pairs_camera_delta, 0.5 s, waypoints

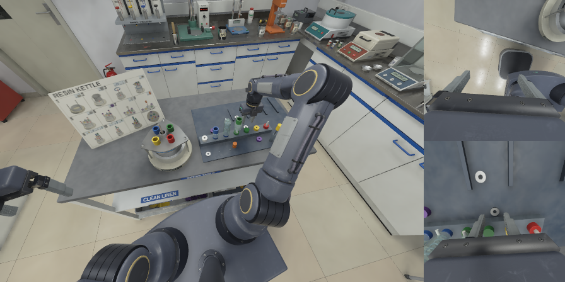R 202 -115 805, 0 57 82, 97 -20 14, 42. L -427 149 350, 0 57 82, 93 -31 22, 110. Base. Head -22 55. Camera 658, 0 -57 -82

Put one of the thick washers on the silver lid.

R: position x=+0 y=+27 z=+34 rotation rx=-0.6 ry=+0.3 rz=+0.4 | base forward=+0 left=+0 turn_left=+0.0
